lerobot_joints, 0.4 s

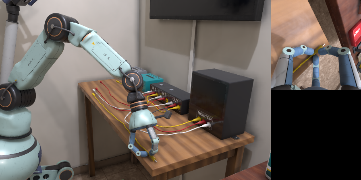R joints 48 24 93 -24 32 124, 367 -513 7, -1 -54 -84, -87 -41 27, 14, tips 0 -15 133, 13 8 132, -13 8 132. Torso joints 24. Base. Camera 45 -1046 436, 42 85 -31, 90 -44 1
{"j1.pos": 47.7, "j2.pos": 23.8, "j3.pos": 93.3, "j4.pos": -24.0, "j5.pos": 32.2, "j6.pos": 123.9, "grip.pos": 10, "thumb_x.pos": 0.0, "thumb_y.pos": -15.0, "thumb_z.pos": 132.6, "index_x.pos": 13.2, "index_y.pos": 7.9, "index_z.pos": 132.4, "middle_x.pos": -13.1, "middle_y.pos": 7.6, "middle_z.pos": 132.4, "t1.pos": 24.2, "forward.pos": 0.0, "left.pos": 0.0, "turn_left.pos": 0.0}

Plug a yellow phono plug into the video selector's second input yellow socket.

{"j1.pos": 47.5, "j2.pos": 24.3, "j3.pos": 93.3, "j4.pos": -24.4, "j5.pos": 31.9, "j6.pos": 124.4, "grip.pos": 2, "thumb_x.pos": 0.0, "thumb_y.pos": -8.1, "thumb_z.pos": 132.7, "index_x.pos": 9.4, "index_y.pos": 5.8, "index_z.pos": 132.5, "middle_x.pos": -7.0, "middle_y.pos": 3.9, "middle_z.pos": 132.5, "t1.pos": 24.1, "forward.pos": 0.3, "left.pos": 0.0, "turn_left.pos": 0.0}
